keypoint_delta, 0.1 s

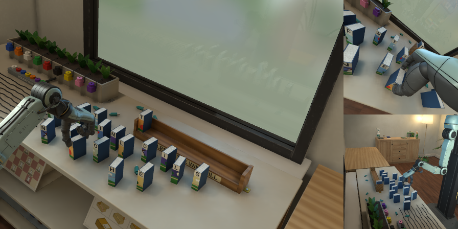R -251 751 1003, 0 100 0, 64 0 76, 36, tips 19 19 149, 19 94 150, 8 53 89, -13 48 80. Base. Camera 1591, 6 52 85, 99 -12 0

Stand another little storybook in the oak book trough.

R500494500510500512490500488t501509498i501486498m500500499r500500499
